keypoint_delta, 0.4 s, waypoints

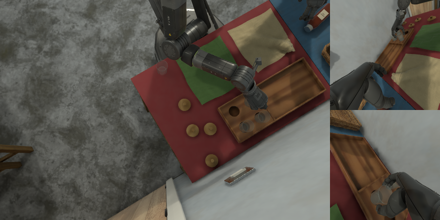R 385 1200 241, 0 100 0, 83 0 -56, 54, tips 15 12 125, 25 81 125, 7 81 125, -10 42 57, -22 41 51. L 573 1080 606, 0 100 0, -6 0 100, 68, tips 15 -6 124, 24 -88 125, 6 -88 125, -10 -40 67, -21 -39 60. Base. Camera 2057, 0 99 16, 100 0 0

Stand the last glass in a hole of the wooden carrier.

R499475500496501503503500498t500498500i499502500m500502500r500499506l501498508 L500500500500500504500500495t500500500i500500500m500500500r500500500l500500500 B500500500
